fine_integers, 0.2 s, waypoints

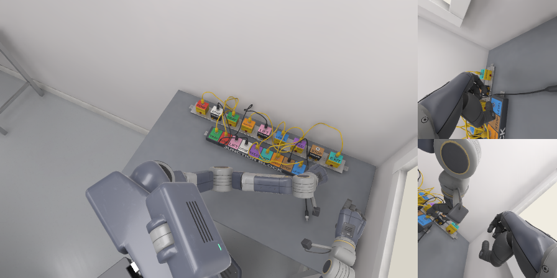R 553 -200 243, 66 15 -74, 63 44 64, 11, tips 18 28 107, 17 65 108, 6 44 74, -10 40 66, -22 39 60. L 602 -33 130, 15 35 -92, -94 34 -2, 11, tips 17 -29 106, 17 -66 108, 6 -43 74, -10 -40 66, -21 -39 60. Base. Camera 46 -133 1236, 28 40 -87, 78 -62 -3
55262,-20045,24271,12685,21787,6615,1100,1756,2829,10656,1746,6506,10772,643,4354,7427,-953,3992,6585,-2169,3896,5967,60248,-3343,13046,-16113,22832,2894,1079,1735,-2863,10647,1738,-6556,10785,603,-4329,7402,-987,-4038,6595,-2113,-3876,5950,0,0,0

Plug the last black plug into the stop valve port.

55262,-20041,24265,12689,21786,6615,1108,1761,2769,10702,1791,6550,10763,641,4364,7448,-955,3985,6581,-2155,3891,5968,59648,-4289,12500,-15985,24394,1755,1060,1730,-2884,10645,1735,-6543,10827,572,-4352,7482,-992,-4046,6558,-2083,-3878,5950,2,4,1
